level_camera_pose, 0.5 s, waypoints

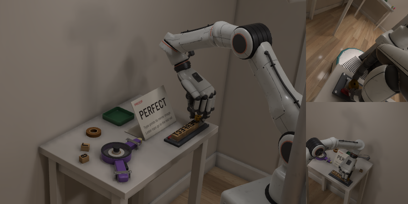R 232 942 1716, -1 100 0, 79 0 -61, 10, tips 18 43 177, 25 86 178, 10 64 99, -14 59 88, -31 57 80. Camera 993, 3 46 89, 100 -6 0
R558736679499600500579500439010t500500500i500500500m500500500r500500500l500500500

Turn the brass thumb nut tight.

R558735679499600500579500439017t497496500i504504500m500500499
